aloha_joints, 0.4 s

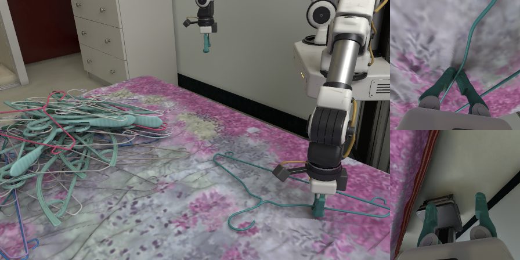R joints 15 33 0 94 0 53 -14, 494 -289 128, 0 0 -100, 0 -100 0, 72. L joints 78 48 7 92 -8 41 -75, 195 611 17, 0 -1 -100, -13 -99 1, 0. Torso joints 323. Camera 361 1247 533, 12 -88 -46, -99 -10 -5
[1.360, 0.845, 0.118, 1.598, -0.133, 0.712, -1.307, 0.00, 0.257, 0.575, 0.009, 1.636, -0.006, 0.932, -0.245, 1.00, 0.323]

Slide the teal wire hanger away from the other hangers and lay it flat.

[1.360, 0.845, 0.118, 1.597, -0.134, 0.712, -1.307, 0.27, 0.257, 0.575, 0.009, 1.636, -0.006, 0.932, -0.245, 1.00, 0.323]
